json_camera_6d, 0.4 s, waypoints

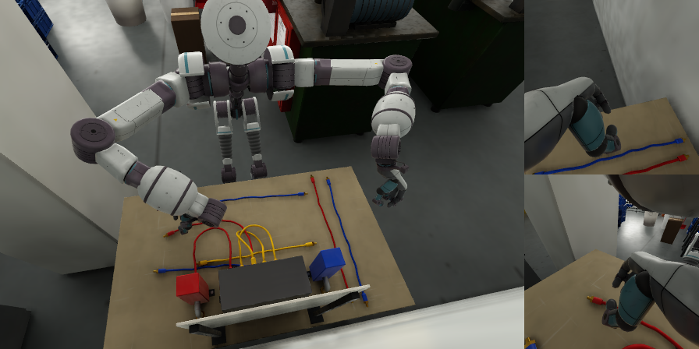R -352 208 1052, -46 69 56, -52 -72 47, 16, tips 24 33 133, 26 84 135, 9 54 93. L 474 124 978, -28 89 35, -88 -10 -46, 16, tips 24 -32 134, 25 -84 135, 9 -55 93. Base. Camera 1069, 3 -56 -83
{"right": {"position": [-0.352, 0.208, 1.052], "rotation": [-0.724, 0.073, -0.686, -0.516, -0.718, 0.467], "gripper": 0.016, "thumb": [0.024, 0.033, 0.133], "index": [0.026, 0.084, 0.135], "middle": [0.009, 0.054, 0.093]}, "left": {"position": [0.474, 0.124, 0.978], "rotation": [0.376, 0.440, -0.816, -0.883, -0.097, -0.459], "gripper": 0.016, "thumb": [0.024, -0.032, 0.134], "index": [0.025, -0.084, 0.135], "middle": [0.009, -0.055, 0.093]}, "base": [0.000, 0.000, 0.000]}

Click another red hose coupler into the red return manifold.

{"right": {"position": [-0.354, 0.217, 1.072], "rotation": [-0.732, 0.070, -0.678, -0.504, -0.725, 0.470], "gripper": 0.016, "thumb": [0.024, 0.032, 0.134], "index": [0.025, 0.084, 0.135], "middle": [0.009, 0.054, 0.093]}, "left": {"position": [0.474, 0.124, 0.978], "rotation": [0.372, 0.440, -0.817, -0.884, -0.100, -0.456], "gripper": 0.017, "thumb": [0.024, -0.032, 0.134], "index": [0.025, -0.084, 0.135], "middle": [0.009, -0.054, 0.093]}, "base": [0.000, 0.000, 0.000]}
